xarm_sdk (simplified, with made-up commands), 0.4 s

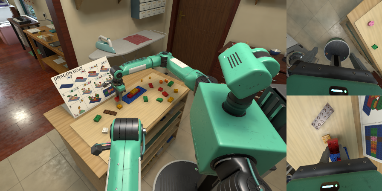R 587 -380 80, 0 0 -100, 73 -68 0, 30. L 412 176 253, 0 0 -100, 10 -99 0, 110. Base. Camera 354 414 792, 6 -76 -65, -99 -10 3
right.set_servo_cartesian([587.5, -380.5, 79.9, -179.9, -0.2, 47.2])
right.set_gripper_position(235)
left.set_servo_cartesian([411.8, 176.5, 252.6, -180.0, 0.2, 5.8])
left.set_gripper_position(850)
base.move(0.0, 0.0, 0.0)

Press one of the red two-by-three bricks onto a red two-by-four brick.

right.set_servo_cartesian([535.8, -453.7, 81.1, -179.9, -0.3, 55.1])
right.set_gripper_position(158)
left.set_servo_cartesian([411.6, 176.0, 252.8, -180.0, 0.1, 5.8])
